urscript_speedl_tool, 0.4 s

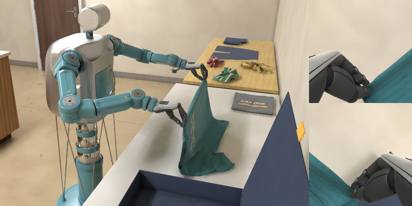R 132 623 1277, 59 79 -17, 76 -62 -22, 0, tips 16 36 126, 22 50 126, 8 50 127. L 309 623 1881, 59 78 -17, -75 62 22, 0, tips 15 -35 125, 22 -48 125, 2 -48 125. Base. Camera 890, 1 39 92, 100 -1 0

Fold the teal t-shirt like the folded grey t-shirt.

speedl(in_tool([0.000, 0.000, 0.000, 0.00, 0.00, 0.00]), a=5) # right
rq_move(255) # right
set_thumb([0.000, 0.000, 0.000]) # right
set_index([0.000, 0.000, 0.000]) # right
set_middle([0.000, 0.000, 0.000]) # right
speedl(in_tool([0.000, 0.000, 0.000, 0.00, 0.00, 0.00]), a=5) # left
rq_move(255) # left
set_thumb([0.000, 0.000, 0.000]) # left
set_index([0.000, 0.000, 0.000]) # left
set_middle([0.000, 0.000, 0.000]) # left
set_base([0.000, 0.000, 0.000])
